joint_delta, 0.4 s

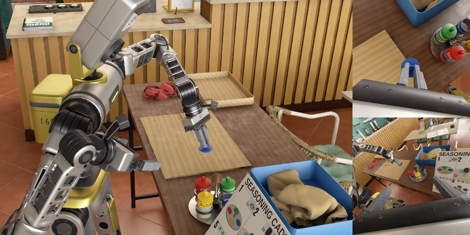R joints -20 48 75 142 -51 92 -10, 235 -266 370, 47 74 -48, 80 -59 -11, 110. L joints 94 70 -114 132 59 -56 -135, 387 217 130, 38 -19 -91, -45 -89 -1, 13. Torso joints 486. Base. Camera 416 -1182 949, -9 89 -46, 99 11 2

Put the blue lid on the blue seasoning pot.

R501506502498503499504500 L584344559445642444510487 T497 B500500500
